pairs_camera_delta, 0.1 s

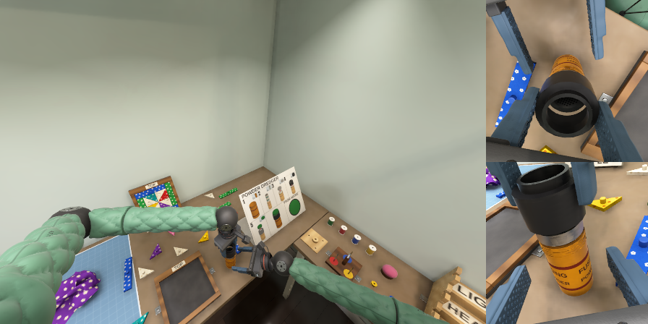R -24 442 741, -91 15 40, 27 -53 81, 77. L -60 382 715, 0 84 55, -66 42 -63, 56. Base. Camera 1644, 0 -84 -55

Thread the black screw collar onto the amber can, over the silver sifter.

R: position x=-20 y=+8 z=+12 grip=-6 | L: position x=+0 y=+12 z=+8 rotation rx=+0.0 ry=+0.0 rz=+0.0 grip=-8
